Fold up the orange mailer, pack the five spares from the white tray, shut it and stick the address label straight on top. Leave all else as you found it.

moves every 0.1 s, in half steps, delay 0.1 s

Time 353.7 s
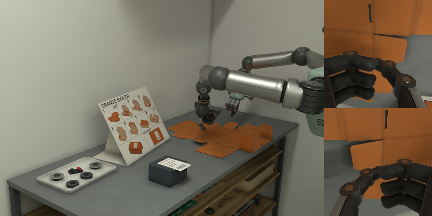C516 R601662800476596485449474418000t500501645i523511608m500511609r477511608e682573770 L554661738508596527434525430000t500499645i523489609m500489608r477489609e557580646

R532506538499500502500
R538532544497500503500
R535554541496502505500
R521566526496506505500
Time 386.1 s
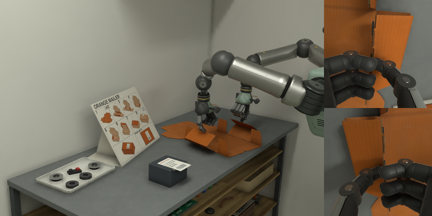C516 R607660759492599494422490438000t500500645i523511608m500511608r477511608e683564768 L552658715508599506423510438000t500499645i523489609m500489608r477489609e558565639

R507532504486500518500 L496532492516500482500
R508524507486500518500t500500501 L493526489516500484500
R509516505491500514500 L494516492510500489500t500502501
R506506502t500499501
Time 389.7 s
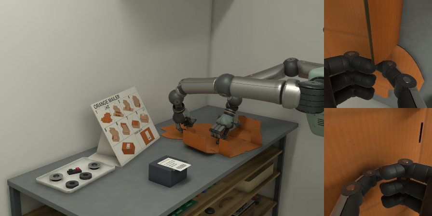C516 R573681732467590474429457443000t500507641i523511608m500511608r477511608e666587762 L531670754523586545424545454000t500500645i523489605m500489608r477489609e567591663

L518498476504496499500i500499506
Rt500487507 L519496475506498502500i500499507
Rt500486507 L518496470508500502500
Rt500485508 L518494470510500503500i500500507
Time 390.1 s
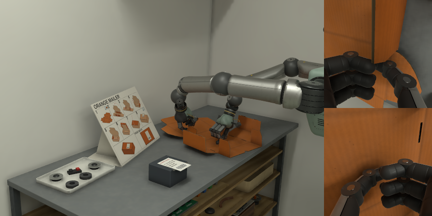C516 R573680732466590473430457443000t500506642i523511608m500511608r477511608e666587762 L533667751522585548425546453000t500500645i523488605m500489608r477489609e561587654

Rt500484508 L519492468511500504500i500500506
Rt500483508 L523486468513502504500i500500506
Rt500482509 L527484462516502503500
Rt500481509 L533482456518502504500
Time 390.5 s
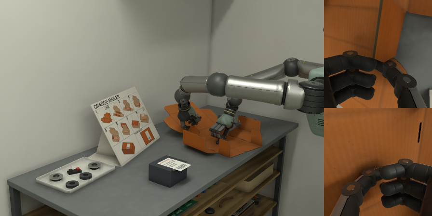C516 R573680732466590473430457443000t500505642i523511608m500511608r477511608e666587762 L536662746521582553423547457000t500500645i523488609m500489608r477489609e554585639

Rt500480509 L539482450519504506500
Rt500479509 L543490445517504506500i500501500
Rt500479509 L546502443511502504500i500501497
Rt500478509 L546512448506502502500t500501500i500501496
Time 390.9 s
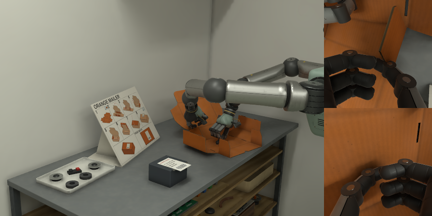C516 R573680731466590473430457443000t500504643i523511608m500511608r477511608e666587762 L543658736518575564420549465000t500499645i523488612m500489608r477489609e549587618

Rt500477508 L542518455
Rt500477508 L534522460501500498500t500502501
Rt500477508 L523520474t500503501
Rt500477508
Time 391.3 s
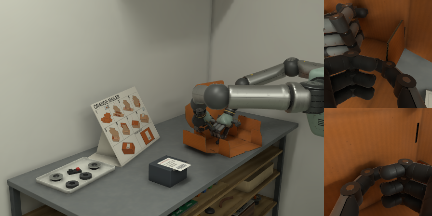C516 R572680731466590473430456443000t500502644i523511608m500511608r477511608e666587762 L552660726517573566420549467000t500498644i523489609m500489608r477489609e549590605

Rt500477508 L503506497
Rt500477508 Lt500504502
hold
Rt500476509 L496500507
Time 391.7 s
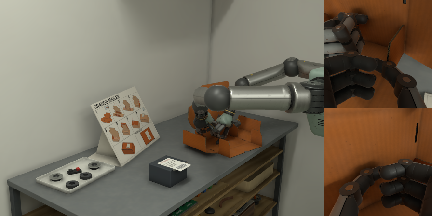C516 R572679731466590473430456443000t500501644i523511608m500511608r477511608e666586762 L553661725517573566420550467000t500498644i523489609m500489608r477489609e549590604

L483490522t500505502
Rt500476509 L466478540496500499500
Rt500476509 L452466556495500496500t500505503e501474570
Rt500476508 L465450543493500496500t500505503
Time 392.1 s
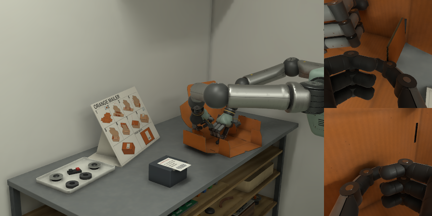C516 R572679731466590473430456443000t500501645i523511608m500511608r477511608e666586762 L547657731518574565420550466000t500500645i523489609m500489608r477489609e549589609

Rt500475508 L498426508494500500500t500502501
L526436471487498500500t500498499
L544468449476496496500
L550500443468496494500
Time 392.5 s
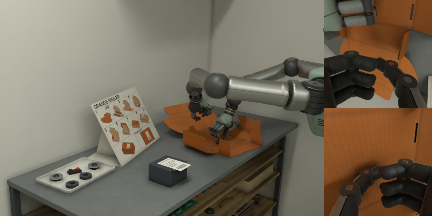C516 R572679731466590473430456443000t500500645i523511608m500511608r477511608e666586762 L548644730519578559421548461000t500502646i523489609m500489608r477489609e550581614

L554512442464496495500t500498499e504470508
L557514441464496495500e506470514
L556510438465496493500
L555510434465496491500
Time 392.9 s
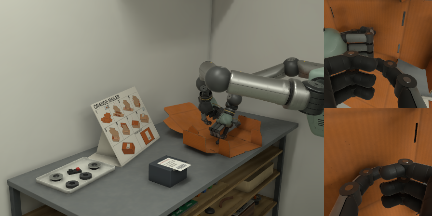C516 R572679731466590473430456443000t500501644i523511608m500511608r477511608e666587762 L560647716520590538425539447000t500500645i523489609m500489608r477489609e550575614

L556508425467498491500
L557504422470500490500e504482499
L556502419471502491500e507468492
L554502417472502489500e508464488
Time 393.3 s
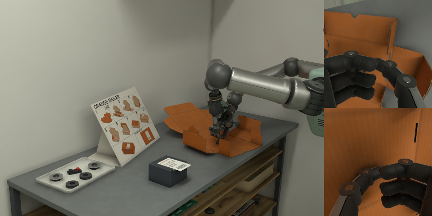C516 R572679731466590473430456443000t500500644i523511608m500511608r477511608e666587762 L572648699526595517428531438000t500500645i523489609m500489608r477489609e551571613

L554502417472500489500e507470485
L554508419474502490500e508472488
L550516422474502490500e506480494
Rt500476508 L538538441480502491500e499504502
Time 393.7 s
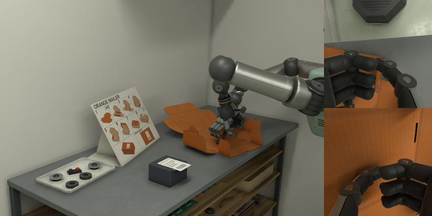C516 R572679731466590473430456443000t500500644i523511608m500511608r477511608e666587762 L584650680533595498429523434000t500500645i523489609m500489608r477489609e553564609

L517572472489500496500e492530518
L503592497494500498500e486552529
L498592506
L496576507
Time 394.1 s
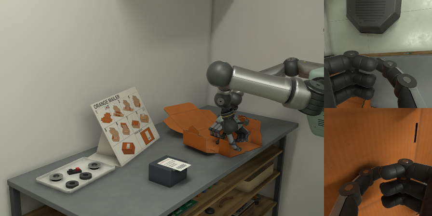C516 R572679731466590473430456443000t500501644i523511608m500511608r477511608e666587762 L587666674536593490429520432000t500500645i523489609m500489608r477489609e551570612

L496556505
L497536503
hold
hold
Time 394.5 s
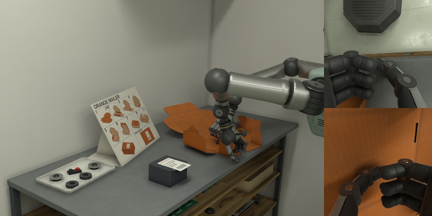C516 R572679731466590473430456443000t500501644i523511608m500511608r477511608e666586762 L586677675536593490429520432000t500500645i523489609m500489608r477489609e550577616

hold
hold
L501500503
L499500504
hold
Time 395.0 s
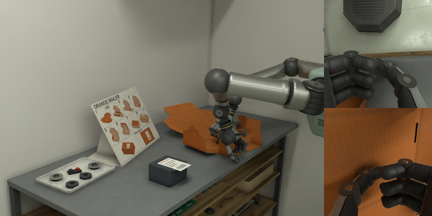C516 R572679731466590473430456443000t500501644i523511608m500511608r477511608e666587762 L586677675535593490429520432000t500500645i523489609m500489608r477489609e550577616

L499500502
hold
hold
L493492508502500501500
L486486517503500503500
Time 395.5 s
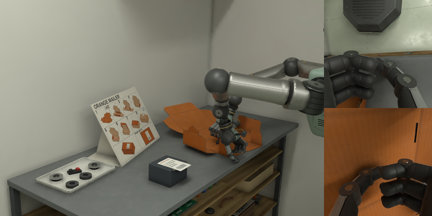C516 R572679731466590473430456443000t500501644i523511608m500511608r477511608e666587762 L585677675535593490429520432000t500500645i523489609m500489608r477489609e550577616

L485482520503500503500
L485480520503500503500
L483480522505500504500
L482478524504500506500
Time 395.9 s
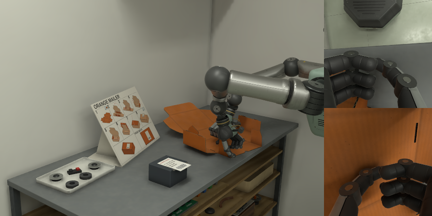C516 R572679731466590473430456443000t500501644i523511608m500511608r477511608e666587762 L582673680533594493429520433000t500500645i523489609m500489608r477489609e550575617

L478476529506500506500
L472476533508500507500
L466478541510500507500r500501499e506482514
L459482550510498509500
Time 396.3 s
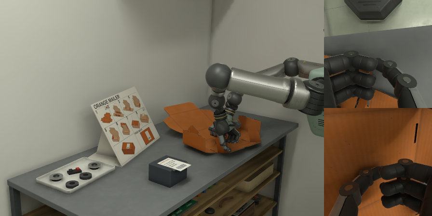C516 R572679731465590473430456443000t500500644i523511608m500511608r477511608e666587762 L577667685529596499427521435000t500500645i523489609m500489608r477489608e551573617

L458492554508498509500
L458502554506500506500r500500501
Rt500477509 L459508550506500506500r500500502
L465510543508498507500
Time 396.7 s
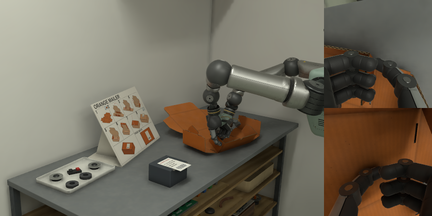C516 R572679731465590473430456443000t500500644i523511608m500511608r477511608e666587762 L568665697523597506426521436000t500500645i523489609m500489608r477489606e552570621

L468510540510498507500r500500503
L471510537512500508500
L474512534515500511500r500499503e499504502
Rt500476508 L474512534518500514500r500499500
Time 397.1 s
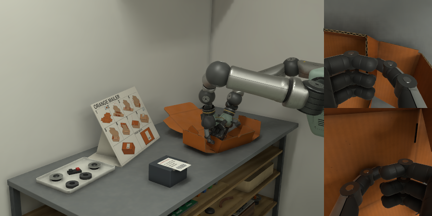C516 R572679732465590473430456443000t500501645i523511608m500511608r477511608e666586762 L561667705518597515425523438000t500501645i523489609m500489608r477489609e552572624

L473510531520500517500r500500499
L476508528519500519500
L483512520516498516500
L490520511510498509500
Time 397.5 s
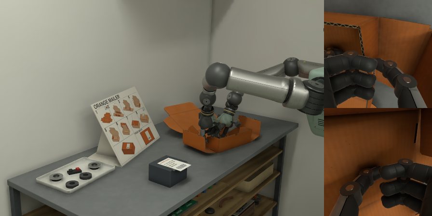C516 R572679732465590473430456443000t500501645i523511608m500511608r477511608e666586762 L555668712506596528422522441000t500501645i523489607m500489608r477489609e551573622

L497518503505500504500t500499499
hold
Lt500498499i500501504
L501514498
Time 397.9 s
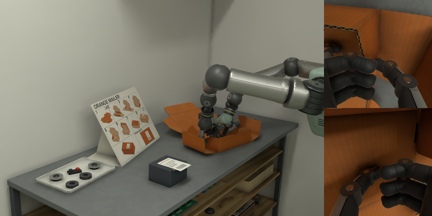C516 R572679732465590473430456443000t500501645i523511608m500511608r477511608e666586762 L554669713504595532422523441000t500501645i523489606m500489608r477489608e551574620

R508520502 Li500501503
R513502506503500499500
R518478514504500501500 Li500501505
R524446524505498504500t500478506
R526422529508498507500 Lt500498499i500502506
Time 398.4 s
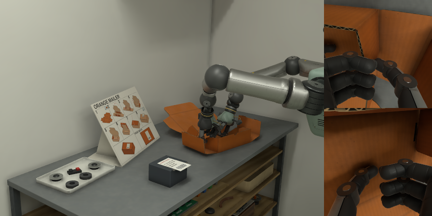C516 R574676733465590475430457443007t500486651i523511608m500511608r477511608e668585764 L554669713504595531422523441000t500500645i523488605m500489608r477489608e551574620

R528416543509498511500t500508498
R532428557508498513500t500517495e562460528
R533440574508498513500t500518494e569468528 Lt500497499i500501506
R532454582508498513500t500514495e569480527
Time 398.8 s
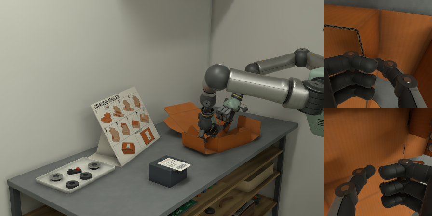C516 R580659744457588480435455439004t500490649i523511608m500511608r477511608e681575770 L554669713504595532422523441000t500501645i523489607m500489608r477489608e551574620

R533460586510498516500e570484523 Li500501506
R527466586510498516500 Li500501506
R503488587508498513500t500502499 Li500501507
R477510589508500509500
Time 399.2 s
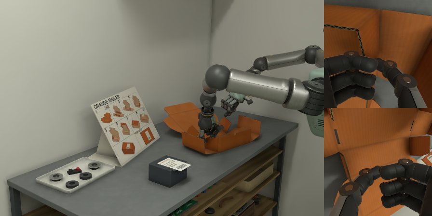C516 R586651764447584486442452434000t500499646i523511608m500511608r477511608e696572775 L554668713504595532422523441000t500501646i523490607m500489608r477489608e551574620

R461528582504500506500 Lt500496498i500500506
R457536574504500506500
R472544548504500506500
R493548517
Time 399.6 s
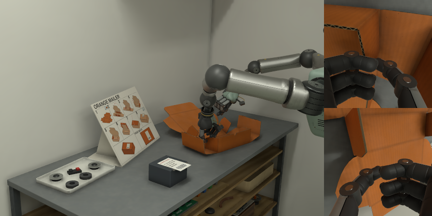C516 R578657781443582489444452432000t500500645i523511608m500511608r477511608e692577775 L554668713504595531422523441000t500501645i523490608m500489608r477489608e551574620

R513530485504500506500e518514508 Lt500496498i500500506
R529506467507500511500e546500515
R539490456508498515500 Li500499507
R543488451508496515500 Lt500495498
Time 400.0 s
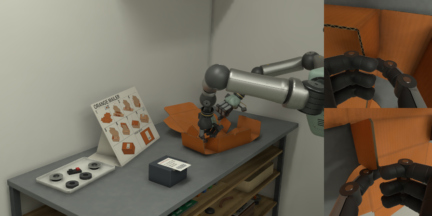C516 R581662777438578492447451430000t500500645i523511608m500511608r477511608e696580777 L554668713504595532422523441000t500500645i523490608m500489608r477489608e551574620

R544496449507498511500
R542506446506498508500
R542518448
R538524453t500498501e522510503
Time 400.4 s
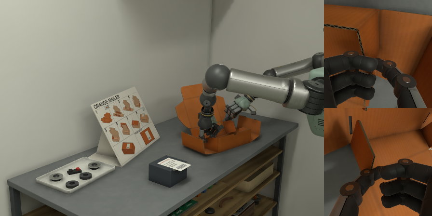C516 R590660766432573495453451427000t500502644i523511608m500511608r477511608e709581779 L554668713504595532422523441000t500500645i523489608m500489608r477489608e551574620

R531528462t500497501e512510502
R524526470e512510502 Lt500496497i500499506
R514518483t500496502e502510501
Re500504500
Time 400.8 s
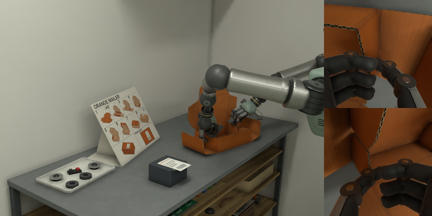C516 R596663759431573495453450427000t500503643i523511608m500511608r477511608e713583780 L554668713504595532422523441000t500499645i523489609m500489608r477489608e551574620

R503514497t500493503 Lt500497498
Rt500492504
Rt500491504 L501516498
Rt500490504 L497512501494500498500t500498499
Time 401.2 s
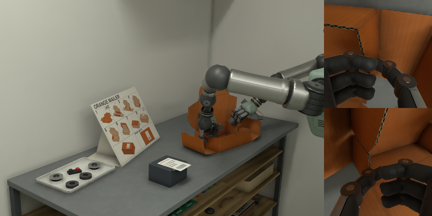C516 R596663759432573495453451427000t500504643i523511608m500511608r477511608e714583780 L554668713504595532422523441000t500499644i523489609m500489608r477489608e551575620

Rt500490505 L496506507489502494500
Rt500489505 L492508512486502491500i500500504
L493514510486500491500i500500504e509496549
Rt500489505 L496518505488500492500t500501501i500500501
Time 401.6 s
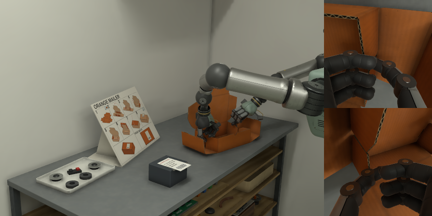C516 R596663759432573494453451427000t500503644i523511608m500511608r477511608e714583780 L553669715511597524423523440000t500498644i523489612m500489608r477489608e552574626

R503512499t500488505 L500520500491500495500i500500501
R504494499t500488505 L501520496t500502501i500500501
R504472499t500488505 Li500500502
R502450501t500491503
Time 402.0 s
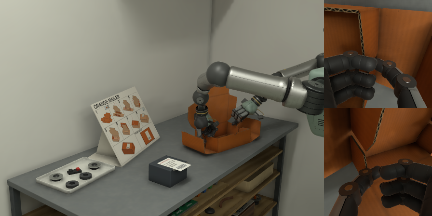C516 R597662759432573494453451427000t500496647i523511608m500511608r477511608e714582780 L553670715515597519424523439000t500499645i523489609m500489608r477489608e553573631

R506438500496500499500
R528444503485500493500t500505498
R550450508474498490500t500508497
R560456511469498486500t500508497 Li500501503
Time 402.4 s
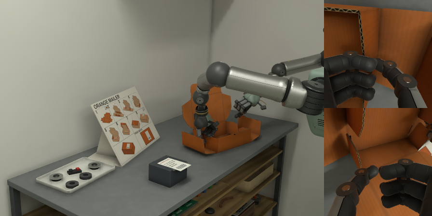C516 R601650759434575489451447431000t500493648i523511608m500511608r477511608e719577779 L553670715515597519424523439000t500500645i523489608m500489608r477489608e553573631

R563462512465498485500e546482494
R562464510465496485500t500503499e540488494
R562464510467496485500t500502499e533496494
R552468508471498486500 Lr500499501
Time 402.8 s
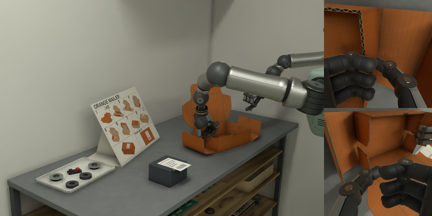C516 R615641761443576468447436444000t500499646i523511608m500511608r477511608e730574778 L553670715514597519424523439000t500500645i523489608m500489608r477489608e553574631

R540476507476498488500
R522486503485498493500 Lr500499502
hold
R501500498
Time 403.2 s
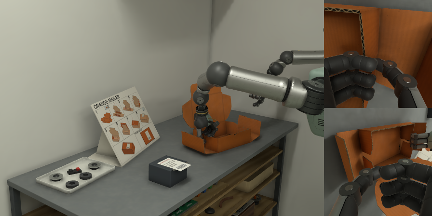C516 R623637762448574457443433453000t500500645i523511608m500511608r477511608e735574777 L553670715514597519424523439000t500500645i523489608m500489608r477489608e553573631

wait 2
Lr500500501
R496500499
Lt500499500
Lr500501502
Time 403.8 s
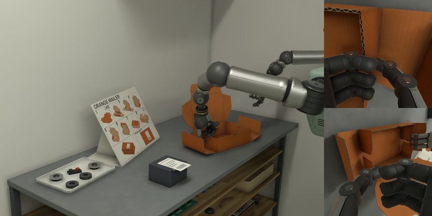C516 R623637763448574457443433453000t500500645i523511608m500511608r477511608e735574777 L553670715514597519424523439000t500500645i523489608m500489608r477489608e553573631

R499500497
hold
hold
L499518496494500498500
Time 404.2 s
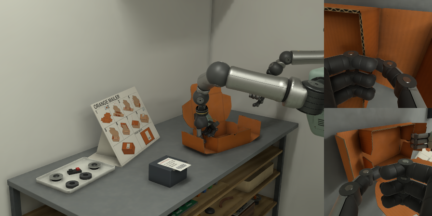C516 R622637763448574457443433453000t500500645i523511608m500511608r477511608e735574777 L553670715514597519424523439000t500500645i523489608m500489608r477490608e553573631

L499518496491500495500r500499502
L499518496490500493500
L499520496490500493500
hold
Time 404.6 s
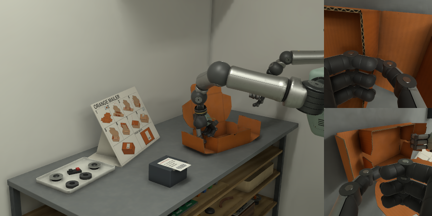C516 R623637762448574457443433453000t500500645i523511608m500511608r477511608e735574778 L553670715519597515425524438000t500500645i523489609m500489608r477490606e554574634

L499518497494498498500
Li500500502
Li500500501r500498505
L501518496
L508518496491500495500r500498506
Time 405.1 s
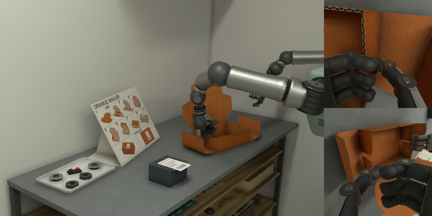C516 R622637762448574457443433453000t500500645i523511608m500511608r477511608e735574777 L553670715520597513426524437000t500500645i523489609m500489608r477490606e555574636

L513520494484500491500
R500500500 L517520493483502488500
L517520493483502488500t500501500r500497507
L511520493487500494500r500497507
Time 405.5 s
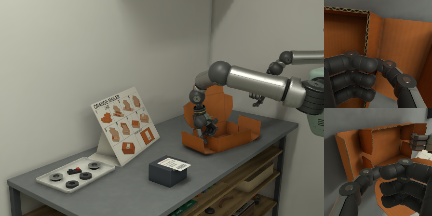C516 R623637763448574457443433453000t500500645i523511608m500511608r477511608e735574778 L555670715525597507427524436000t500500645i523489608m500489608r477490607e556574641

hold
Lr500498506
Lr500499505
Ri500500501m500500501 Li500499503
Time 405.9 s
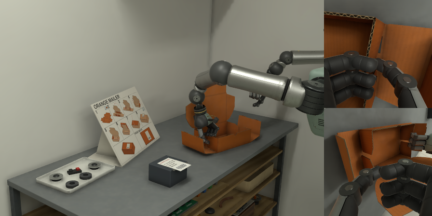C516 R623637763448574457443433453000t500500645i523511608m500511608r477511608e735574778 L557671714528596503427523436000t500500645i523489608m500489608r477488609e558575644

Rt500489504i500503511m500504511r500503511 Lr500500504
Rt500465508i500520531m500520531r500520531
Rt500447506i500546537m500546537r500546537 Lr500500503
Rt500438497i500555525m500555525r500555524 Lr500500503
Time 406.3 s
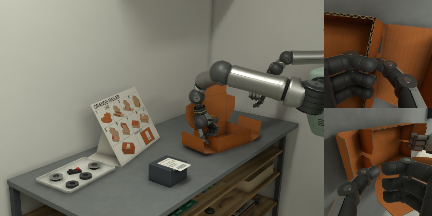C516 R623637763448574457443433453009t500489649i523516623m500516622r477516623e735574777 L557671714528596503427523436000t500500645i523489608m500489608r477488610e558575644

Rt500453493i500538508m500539508r500539508 Li500500504
Rt500470492 Lr500501503
Ri500508498m500508498r500508498
Rr500505499 Lr500501502
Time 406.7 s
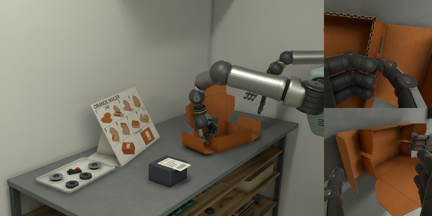C516 R623637763448574457443433453121t500430648i523568648m500569648r477569648e735574778 L557671714528596503427523436000t500500645i523489608m500489608r477488609e558575644

hold
Rm500502500
Lr500499503
R503502499t500502499i500498500m500498500r500497500
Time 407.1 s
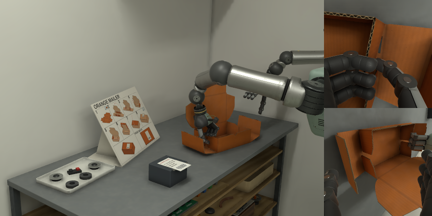C516 R623637763448574457443433453126t500425645i523574647m500574646r477574647e735574778 L557671714528596503427523436000t500500645i523489608m500489608r477490608e558575644

R510512501500502500500t500503501i500498501m500497501r500498501 L503518499496500499500
R516528503t500499500i500499500m500499500r500500499 L506518502
R508544502t500502500i500497500m500498500r500498500 L505518504i500500504
R495560496499500502500t500504500i500496500m500496500r500496500 L503518503496500499500r500499503
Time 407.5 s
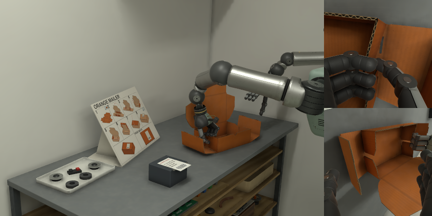C516 R625640763448574457443433453126t500426646i523572647m500572647r477573647e737576777 L558671715528596502427523436000t500500645i523489608m500489608r477489608e558575645

R487574489i500496500m500496500r500495500 Lr500499503
R483580488497500503500t500503500i500496500m500496500r500496500e479528508
R482578486t500503499i500496499m500496499r500496499e478528510 L499516496i500499503r500499503
R482570486499500504500i500496500m500496500r500496500e477530507
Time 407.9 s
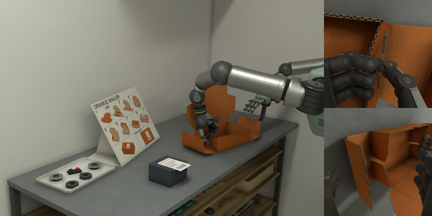C516 R623656761447572456444431454119t500430646i523567647m500567647r477567647e734581779 L558671716529596502427523436000t500500645i523490609m500489608r477489608e558575646

R480552483499500504500t500503499i500496500m500496500r500496500e475524505
R477534480t500503500i500495500m500495500r500495500 Lr500500503
R468516475t500504500r500495500
R469502473499502502500t500504500i500496500m500496500r500495500 Li500498503
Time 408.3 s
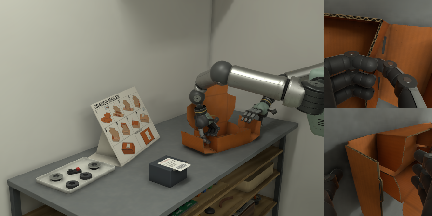C516 R618668758445571455445429455110t500434645i523561647m500562647r477562647e728587780 L558671716529596502427523436000t500500645i523490608m500489608r477488608e558575646

R479484481t500503500m500497500
R487468489497500503500t500501500i500499500m500499500r500499500
R489462490496500505500t500508502i500496501m500496501r500496501
R487464487496500505500t500515502i500492501m500493501r500493501 Lr500500504
